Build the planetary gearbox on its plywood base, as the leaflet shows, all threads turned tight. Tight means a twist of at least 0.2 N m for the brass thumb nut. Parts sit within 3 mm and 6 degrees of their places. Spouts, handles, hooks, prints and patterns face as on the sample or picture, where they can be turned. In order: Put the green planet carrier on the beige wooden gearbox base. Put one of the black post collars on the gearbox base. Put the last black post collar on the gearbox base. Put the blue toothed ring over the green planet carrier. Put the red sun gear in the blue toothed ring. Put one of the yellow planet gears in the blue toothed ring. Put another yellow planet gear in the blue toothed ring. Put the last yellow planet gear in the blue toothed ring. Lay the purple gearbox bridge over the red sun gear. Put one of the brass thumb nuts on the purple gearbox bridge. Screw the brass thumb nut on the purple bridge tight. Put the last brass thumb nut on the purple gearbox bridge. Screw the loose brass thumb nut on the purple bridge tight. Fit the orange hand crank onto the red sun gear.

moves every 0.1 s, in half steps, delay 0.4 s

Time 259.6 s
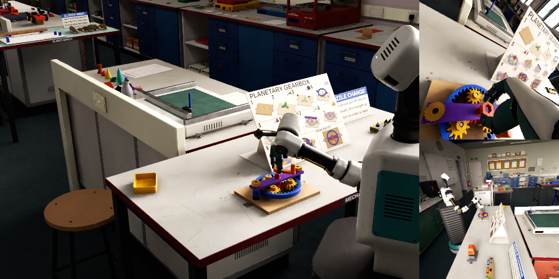C523 R554699649501600500489500599024t514527624i524565625m506566625r490543556l478542551e622686592

R501506498
R501506498
R501508498
R501508498
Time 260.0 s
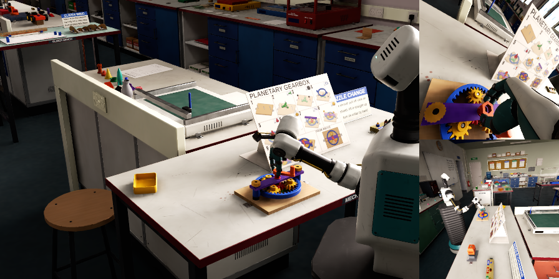C523 R554701649501600500490500599024t514527624i524565625m506566625r490543556l478542551e621687590

R501508498t501513496i499493498
Rt501515496i498492498m500493497
Rt501518495i498491498m500492497
Ri498491497m500491497
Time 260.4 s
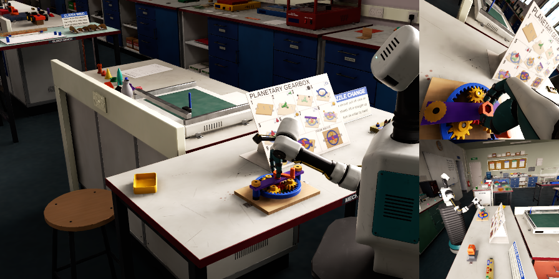C523 R554703649501600500490500599024t515527624i524565625m506566625r490543556l478542551e622687590

Rm500492497
Rt501514497i499493498m500494498
Rt500505499i500498500m500498499
Rt500499500i500501500m500501500
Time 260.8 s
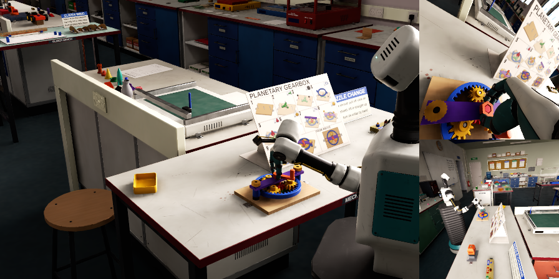C523 R554704649501600500490500599024t515527624i523565625m506565625r490543556l478542551e622688590

Rt500497500i500503500m500504500
Rt500495500i500505500m500505500
Rt499493500i500509500m500508500r500498504l501498502
Rt499495500i500507500l500498505
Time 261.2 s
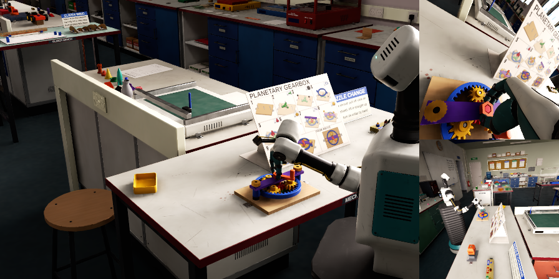C523 R554704649501600500490500599026t516525624i523566625m506566625r490543556l478542551e622688590

Ri500504500r500498507l500499504
Rr500500504l500499503
Rr500500502
Rr500500502l500500502
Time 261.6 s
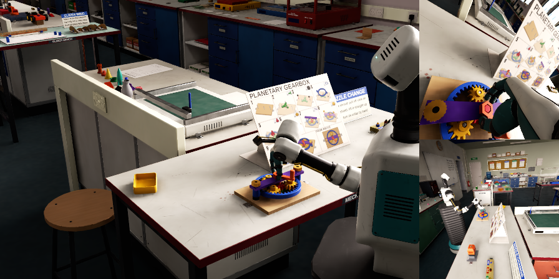C523 R554704649501600500490500599041t515519624i523575625m506574625r490541559l478540554e622688590

R499496497r500500502l501500502
hold
Rr500500502l501500502
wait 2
R501488496501500504500r500499501l500500501
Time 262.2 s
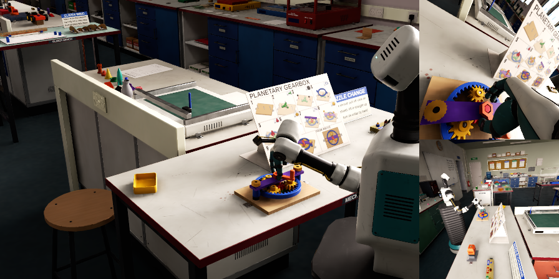C523 R554704649501600500490500599042t515518624i523575625m506575625r490541565l479539558e622688590

R503480492502500507500
R503476492504500508500
R501480492503500505500
R500484494
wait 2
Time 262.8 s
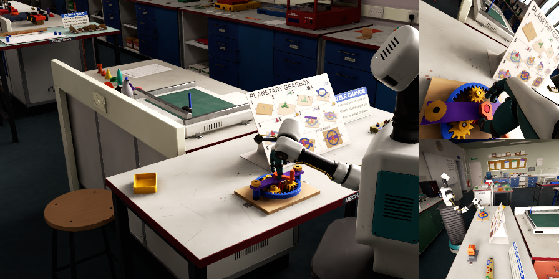C523 R554701648498600501490499599042t515518624i523575625m506575625r490540566l479539560e625686591

hold
hold
Rt500505500i500496500m500496500
hold
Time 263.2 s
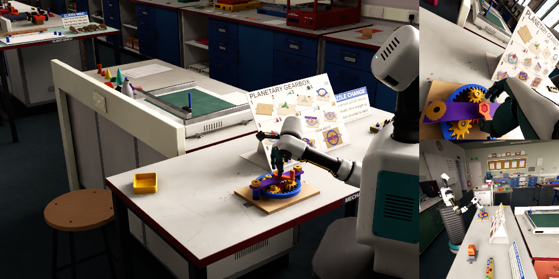C523 R554699648497600502490498599042t515518624i523575625m506575625r490540566l479539560e626685592

Ri500496500m500496500
Rt500504500i500496500m500496500
Rt500504500i500496500m500496500
Ri500496500m500496500
Rt500504500i500496500m500496500
Rt500504500i500496500m500496500
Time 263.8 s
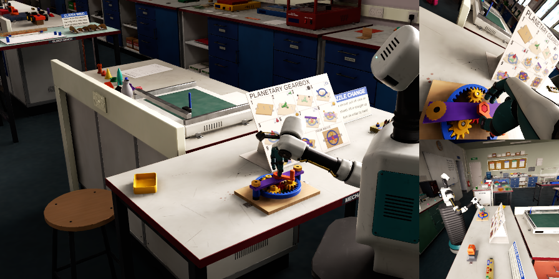C523 R554699648497600502490498599032t515523624i523570625m506570625r490540566l479539560e626685592

Rt500504500i500496500m500496500
Rt500504500i500496500m500496500
Rt500504500i500496500m500496500
Rt500504500i500496500m500496500
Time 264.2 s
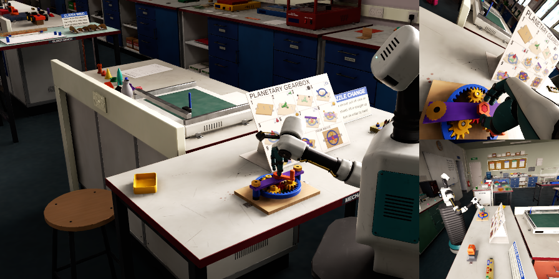C523 R554699648497600502490498599024t515527624i523566625m506566625r490540566l479539560e626685592

Rt500504500i500496500m500496500
Rt500504500i500495500m500496500
Rt500504500i500495500m500496500
Rt500504500i500495500m500496500
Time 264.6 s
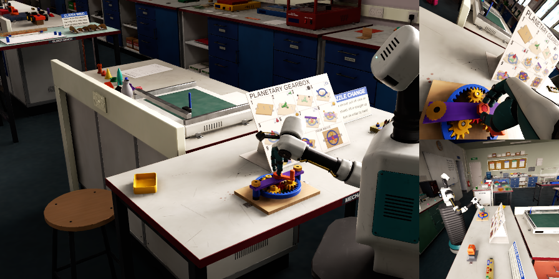C523 R554699648497600502490498599013t515533624i523560625m506560625r490540566l479539560e626685592

Rt500504500i500495500m500495500
Rt500504500i500496500m500495500
Rt500504500i500497500
Rt500503499i500498499m500499499
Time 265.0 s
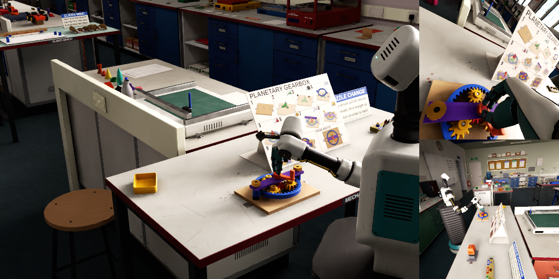C523 R554699648497600502490498599004t515537624i523555625m506556625r490540566l479539560e626685592

Rt501510497i499494498m499496498r500500498l500500498
Rt501517493i498491496m499492496r500500497
Rt501509497i499495498m500496498r500500497l501500497
Rt500503499i499498499m500499500r500500497l501501497
